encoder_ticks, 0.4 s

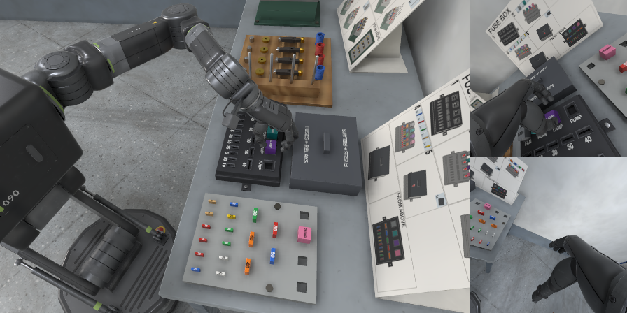R joints 143 51 -84 117 -80 98 -113, 395 -183 323, 0 0 -100, 100 0 0, 96, tips 15 -12 123, 21 106 124, 4 106 125, -13 107 122, -28 104 102. L joints 90 71 -75 113 58 -78 62, 520 356 73, 0 0 -100, -95 -31 0, 35, tips 14 -22 124, 23 -71 126, 5 -72 125, -10 -42 57, -22 -40 52. Torso joints 189. Base. Camera 663 -86 655, -30 51 -81, 90 43 -6
3679,2632,1089,3381,1134,3164,760,96,15,-12,123,21,106,124,4,106,125,-13,107,122,-28,104,102,3075,2852,1192,3339,2705,1155,2749,35,14,-22,124,23,-71,126,5,-72,125,-10,-42,57,-22,-40,52,189,0,0,2048

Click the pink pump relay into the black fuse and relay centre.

3682,2631,1090,3380,1136,3166,760,96,15,-12,123,21,106,124,4,106,125,-13,107,122,-28,104,102,3120,2659,1158,3214,2682,1109,2790,38,15,-19,124,23,-72,126,6,-73,125,-10,-39,64,-21,-39,57,188,0,0,2048
